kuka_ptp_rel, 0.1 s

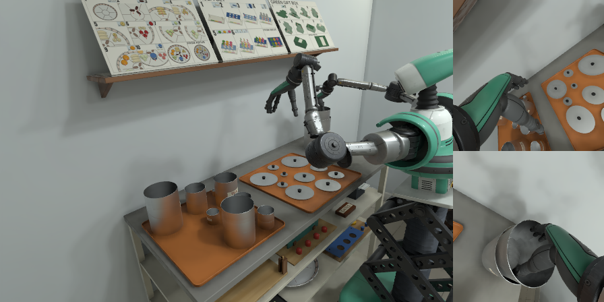R joints 110 41 -89 75 -109 82 -137, 646 -245 237, -10 -7 -99, 98 -18 -9, 96, tips 23 -2 126, 23 116 120, 5 112 126, -13 100 117, -19 34 62. L joints 98 69 -40 106 82 -108 30, 446 341 395, 0 0 -100, -100 0 0, 96, tips 15 12 123, 21 -106 124, 4 -106 125, -13 -107 122, -28 -104 102. Torso joints 238. Base. Camera -227 1187 664, 73 -58 -37, -64 -76 -7

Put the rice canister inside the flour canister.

R: PTP_REL {A1 -1.21, A2 0.50, A3 -0.48, A4 1.01, A5 -0.79, A6 -1.19, A7 0.98}
L: PTP_REL {A1 -0.02, A2 0.06, A3 0.02, A4 0.01, A5 0.03, A6 0.03, A7 -0.03}
